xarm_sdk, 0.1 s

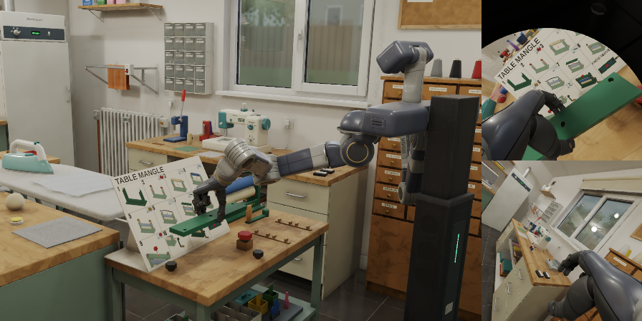R 461 -419 281, 55 -20 -81, 76 -28 59, 56, tips 15 11 125, 23 82 126, 7 82 125, -10 40 66, -22 39 60. L 276 633 164, 0 1 -100, -98 -21 0, 51, tips 15 -15 124, 24 -80 125, 6 -80 125, -9 -41 57, -21 -40 52. Base. Camera -821 1450 644, 74 -63 -22, -64 -77 3
right.set_servo_cartesian([461.1, -419.1, 280.7, 144.1, 0.1, 69.8])
right.set_gripper_position(498)
right.move_thumb(14.8, 11.1, 124.6)
right.move_index(23.4, 82.3, 125.6)
right.move_middle(6.7, 82.4, 125.2)
right.move_ring(-9.9, 39.7, 65.6)
right.move_little(-21.5, 39.2, 59.7)
left.set_servo_cartesian([276.1, 633.2, 164.1, -179.8, 0.5, -78.0])
left.set_gripper_position(447)
left.move_thumb(15.0, -15.0, 124.4)
left.move_index(23.5, -80.5, 125.1)
left.move_middle(6.5, -80.5, 125.0)
left.move_ring(-9.5, -41.1, 57.2)
left.move_little(-21.1, -40.4, 52.4)
base.move(0.0, 0.0, 0.0)

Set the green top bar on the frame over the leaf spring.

right.set_servo_cartesian([460.9, -419.7, 280.2, 144.2, 0.0, 69.8])
right.move_thumb(14.8, 11.2, 124.6)
right.move_index(23.4, 82.4, 125.7)
right.move_ring(-9.9, 39.6, 65.5)
right.move_little(-20.8, 39.1, 59.3)
left.set_servo_cartesian([278.9, 629.1, 221.4, -179.9, 0.5, -78.2])
left.set_gripper_position(319)
left.move_thumb(15.9, -38.0, 120.4)
left.move_index(22.5, -69.5, 124.1)
left.move_middle(6.4, -68.5, 123.0)
left.move_ring(-10.0, -41.7, 56.7)
left.move_little(-21.0, -41.5, 50.7)
